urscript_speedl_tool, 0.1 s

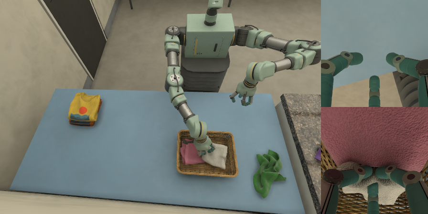R 188 991 267, 27 95 -18, 57 -1 82, 13, tips 0 -13 144, 8 6 144, -19 8 144. L 388 845 511, 0 100 0, -100 0 -10, 41, tips 0 29 147, 25 -14 147, -24 -14 147. Base. Camera 1835, -6 87 49, 100 7 0

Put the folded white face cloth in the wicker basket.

speedl(in_tool([0.000, 0.000, 0.000, 0.00, 0.00, 0.00]), a=5) # right
rq_move(169) # right
set_thumb([0.000, -0.049, 0.001]) # right
set_index([0.015, 0.003, -0.002]) # right
set_middle([0.000, 0.000, 0.000]) # right
speedl(in_tool([0.000, 0.000, 0.000, 0.00, 0.00, 0.00]), a=5) # left
rq_move(180) # left
set_thumb([0.000, 0.000, 0.000]) # left
set_index([0.000, 0.000, 0.000]) # left
set_middle([0.000, 0.000, 0.000]) # left
set_base([0.000, 0.000, 0.00])
